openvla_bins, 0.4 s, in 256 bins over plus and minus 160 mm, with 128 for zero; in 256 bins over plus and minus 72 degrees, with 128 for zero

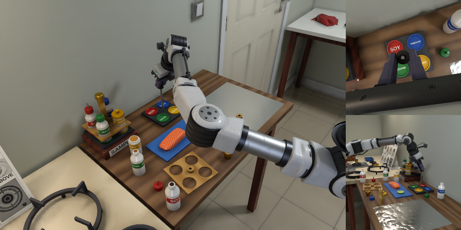R -50 -131 1102, -28 48 83, 74 -44 51, 23. Base. Camera 735, -5 -79 -62

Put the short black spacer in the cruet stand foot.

131 166 157 128 128 128 30 128 128 128
